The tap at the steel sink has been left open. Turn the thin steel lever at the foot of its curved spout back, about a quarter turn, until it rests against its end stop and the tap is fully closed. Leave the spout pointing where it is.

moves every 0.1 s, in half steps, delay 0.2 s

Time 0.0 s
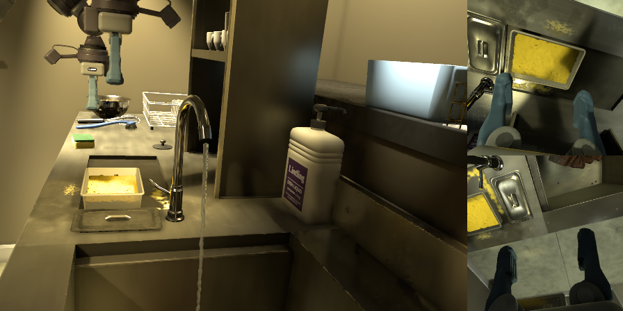C515 R454515406500600500529500404072e408459370 L423537471500600500471500596072e371461496

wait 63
L511512498491494497463
L525524496484488492500
L540536495472482488500
L549542493467478485500
L554548491463476483500
L554550489463474483500
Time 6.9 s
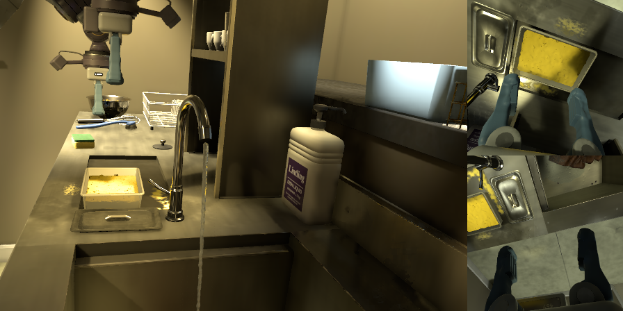C515 R454515406500600500529500404072e408459370 L427541471504599490465511593053e373464500

L555550487462474481500
L556550485462474481500
L556550483462474481500
L558550479462474483500
L559550476462474483500
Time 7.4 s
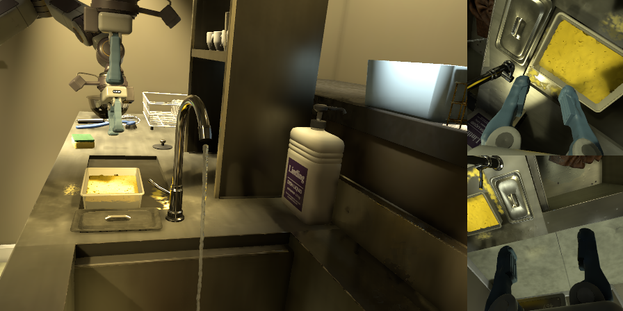C515 R454515407500600500529500404072e408459370 L438551468519592467452538579035e377475511

L560550474462474481500
L558552471462474481500
L560554467462474481500
L560554461460474482500
L559554457462474483500
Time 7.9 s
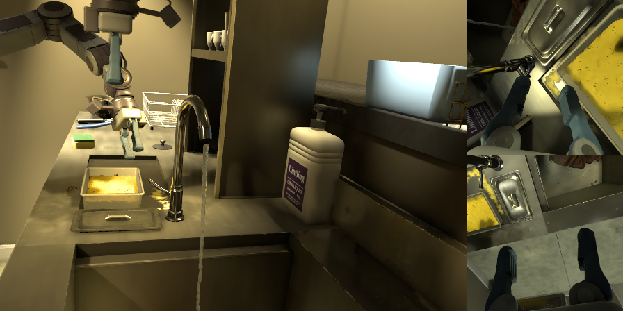C515 R454515407500600500529500404072e408459370 L450562463537578449446563556035e382490518

L555550455467478485500
L548546457477482488500
L540538463486490491500
L529530470
L517518480
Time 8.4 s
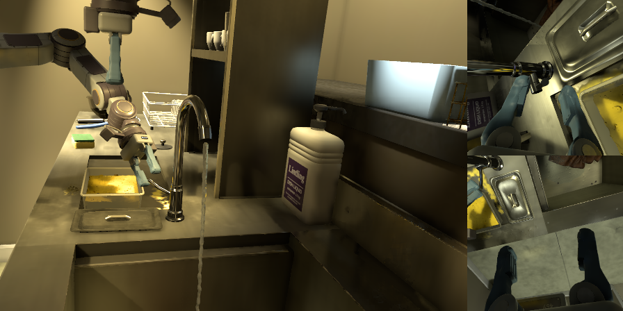C515 R454515406500600500529500404072e408459370 L462573454552561440446578532035e389506517

hold
L503502497
hold
hold
hold
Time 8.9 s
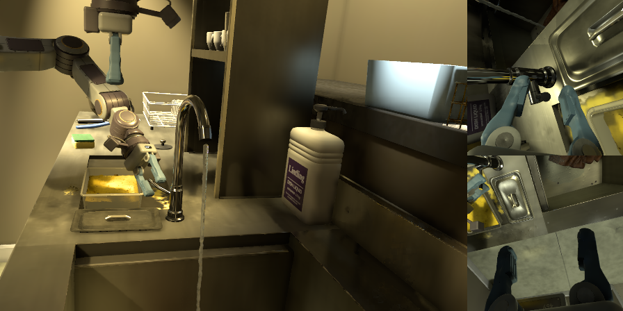C515 R454515407500600500529500404072e408459370 L465576451554559440447579530035e393511514

hold
hold
hold
hold
hold
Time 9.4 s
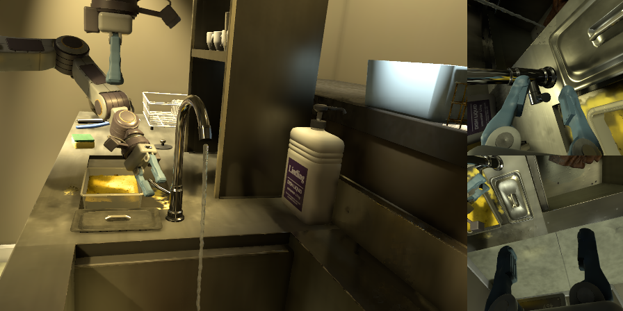C515 R454515406500600500529500404072e408459370 L465576451554559440447579530035e393511514

hold
hold
hold
hold
hold
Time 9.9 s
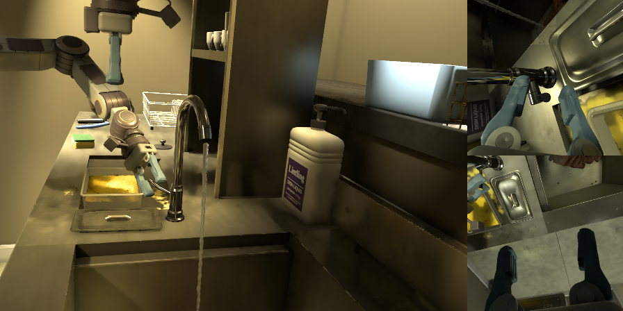C515 R454515406500600500529500404072e408459370 L465576451554559440447579530035e393511514

hold
hold
hold
hold
hold
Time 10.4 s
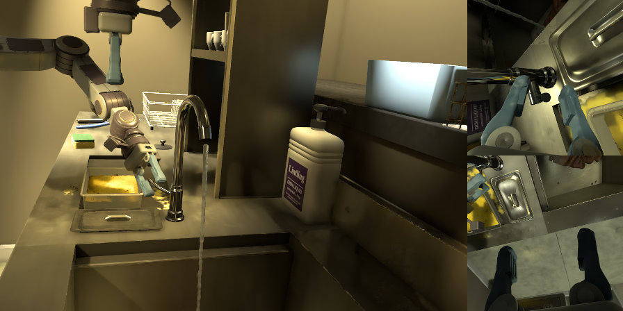C515 R454515406500600500529500404072e408459370 L465576451554559440447579530035e393511514

hold
hold
hold
hold
hold
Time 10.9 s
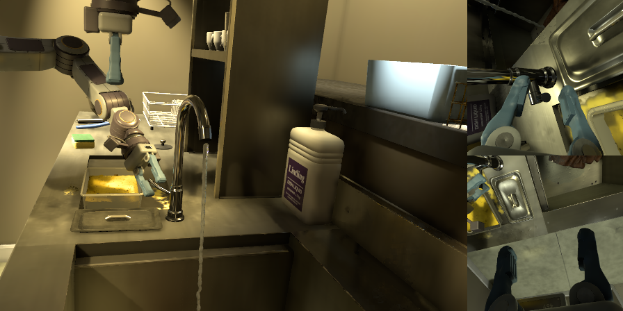C515 R454515406500600500529500404072e408459370 L465576451554559440447579530035e393511514

hold
hold
hold
hold
hold
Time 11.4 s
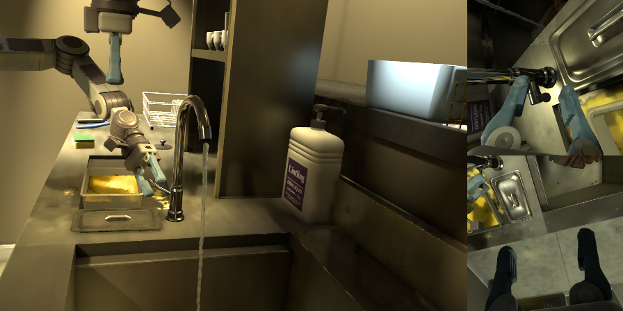C515 R454515406500600500529500404072e408459370 L465576451554559440447579530035e393511514

hold
hold
L500500500500500500480
L502498501496496505500
L504494501488488511500
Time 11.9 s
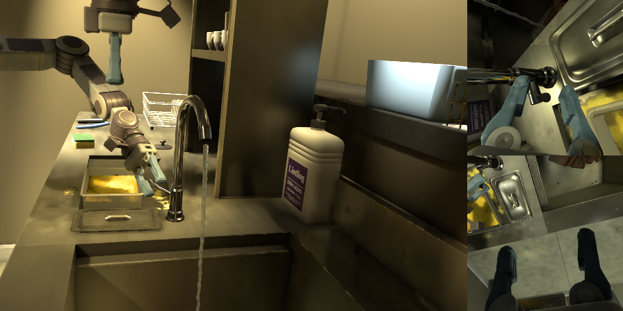C515 R454515406500600500529500404072e408459370 L465576451554559440447579530035e393511514

L506492502481482519500
L508490503475478523500
L508490503472476526500
L510488501472474526500
L512488502472474526500
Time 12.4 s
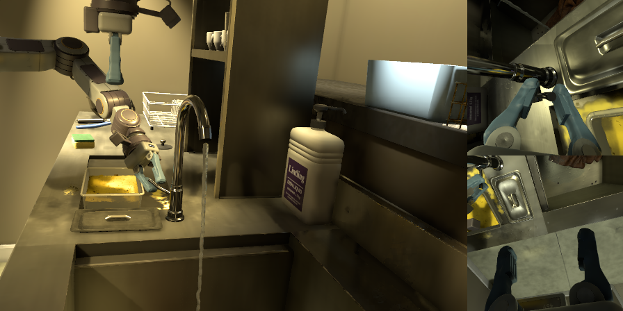C515 R454515407500600500529500404072e408459370 L465575451554558439436576516015e392511515

L514488503472474526500
L514490503472476526500
L514490503471476528500
L514490503471476528500
L514492503471474528500
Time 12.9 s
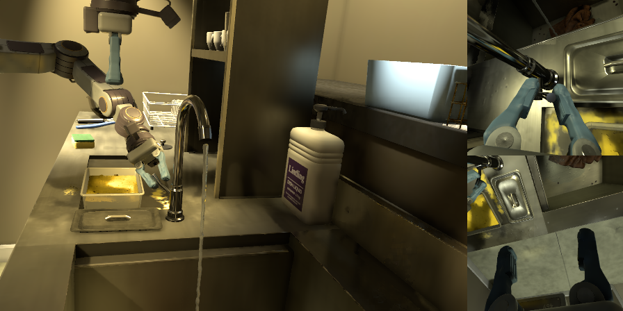C515 R454515407500600500529500404072e408459370 L467572452554556437422562489015e392514516

L514492503472474526500
L513494505471474528500
L513494505471476528500
L513494505471476528500
L515494505471476528500
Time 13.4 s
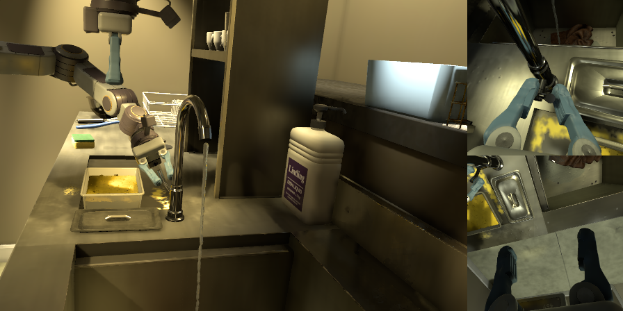C515 R454515406500600500529500404072e408459370 L470571452553554435416540464015e392516516

L515496505471476528500
L515496505471478528500
L515496505474478527500
L515498505474478527500
L515498505474478527500
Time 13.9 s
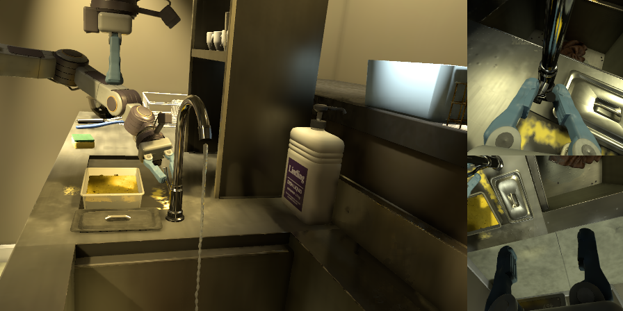C515 R454515406500600500529500404072e408459370 L472570453553552433418513444015e392519516

L517498506474480527500
L515500505475482525500
L517500506477482524500
L515502505478484520500
L515502505481486519500
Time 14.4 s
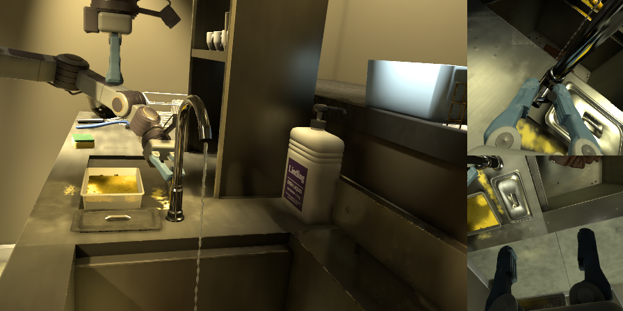C515 R454515406500600500529500404072e408459370 L475569454553550431427486433016e392522514

L515504507484488516500
L515504507487490514500
L515504507490492511500
L513506506493494508500
L511506506
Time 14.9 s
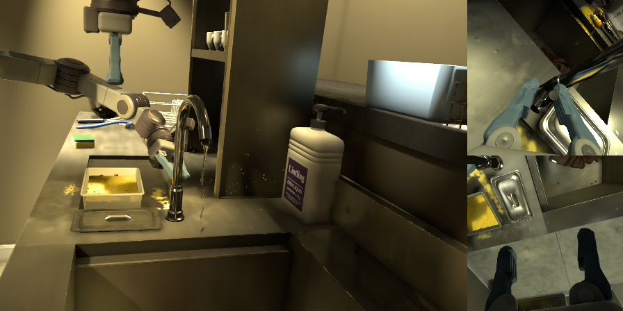C515 R454515406500600500529500404072e408459370 L478570455553548430436468430016e393524513

L511506504
L509506505
L509508505
L513508506
L501500503500500500500
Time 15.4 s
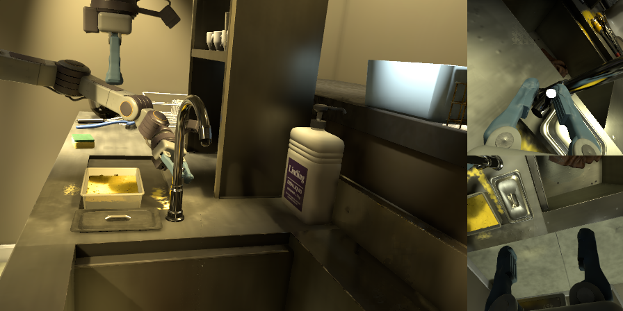C515 R454515406500600500529500404072e408459370 L480570455553547429438464430016e395525511

hold
hold
L499498504503500499500
hold
hold
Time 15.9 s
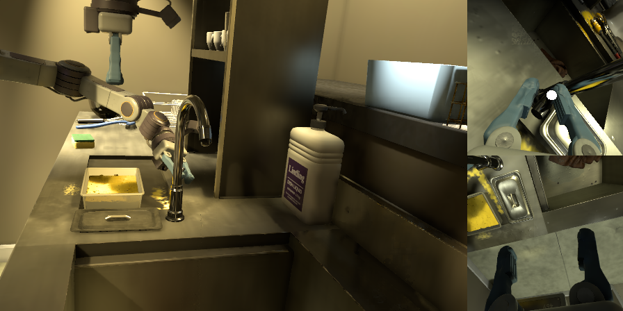C515 R454515406500600500529500404072e408460370 L480570455553547429439463430016e395526510

hold
L497500503502500501506
L492498504
L482486517
L468472531501500498540
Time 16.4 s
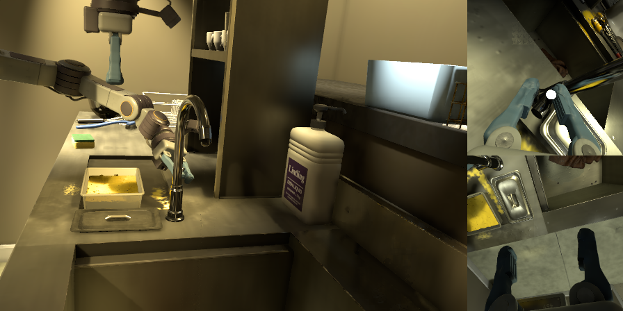C515 R454515406500600500529500404072e408459370 L480570455553548430439464430017e395525511

L449452550501500498540
L434440564500502500540
L421428566500502500539
L419424559
L423428546
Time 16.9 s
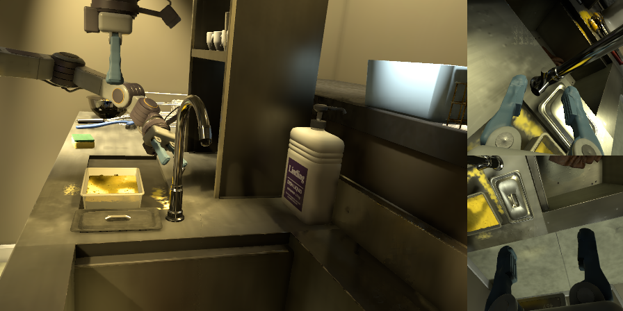C515 R454515407500600500529500404072e408459370 L471563464553548430439465429046e388521520

L436440533
L458462517
L478480507
hold
hold
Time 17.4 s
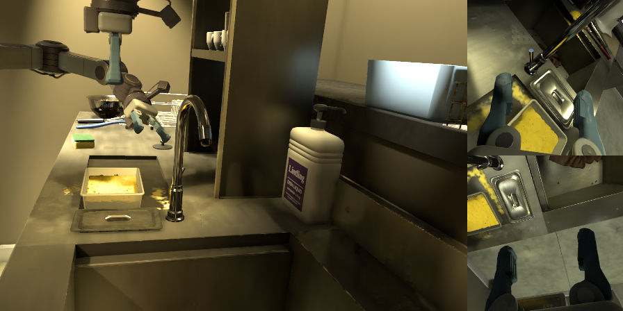C515 R454515407500600500529500404072e408459370 L458550472553548430439465429072e373514531

hold
hold
hold
hold
hold
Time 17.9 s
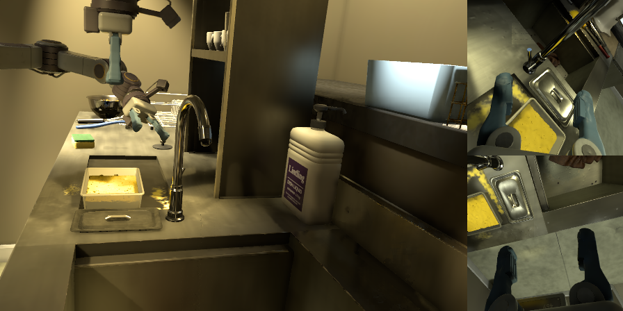C515 R454515406500600500529500404072e408459370 L458550472553548430438465430072e372514531

hold
hold
hold
hold
hold
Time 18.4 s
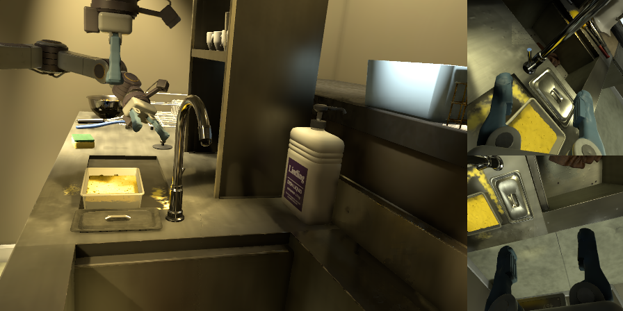C515 R454515406500600500529500404072e408459370 L458550472553548430438465430072e372514531

hold
hold
hold
hold
hold
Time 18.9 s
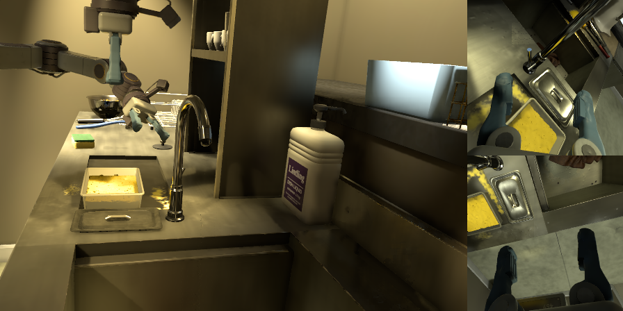C515 R454515406500600500529500404072e408459370 L458550472553548430438465430072e372514531

hold
hold
hold
hold
hold
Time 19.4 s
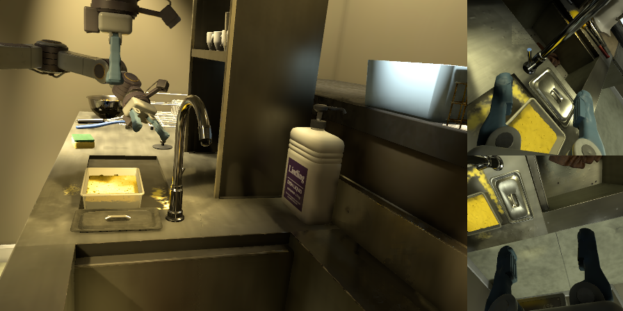C515 R454515406500600500529500404072e408459370 L458550472553548430438465430072e372514531

hold
hold
hold
hold
hold
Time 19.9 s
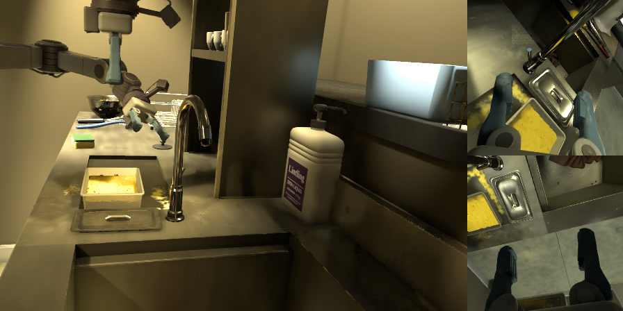C515 R454515406500600500529500404072e408459370 L458550472553548430438465430072e372514531

hold
hold
hold
hold
hold
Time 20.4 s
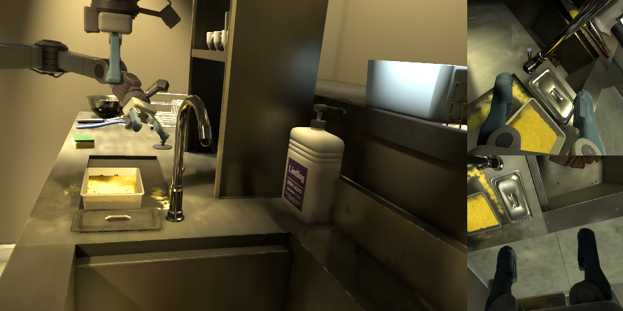C515 R454515406500600500529500404072e408459370 L458550472553548430438465430072e372514531

done
